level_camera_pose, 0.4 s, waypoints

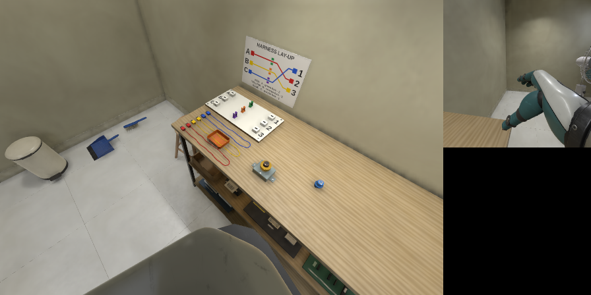R 563 524 -209, 80 60 7, 45 -52 -72, 96, tips 15 -12 123, 21 106 124, 4 106 125, -13 107 122, -28 104 102. Base. Head 60 52. Camera 709, 0 79 62, 100 0 0
R641631198580560507545448428096t500500500i500500500m500500500r500500500l500500500 B500500500 E500500

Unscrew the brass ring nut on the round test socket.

R637638198576564508542459419096
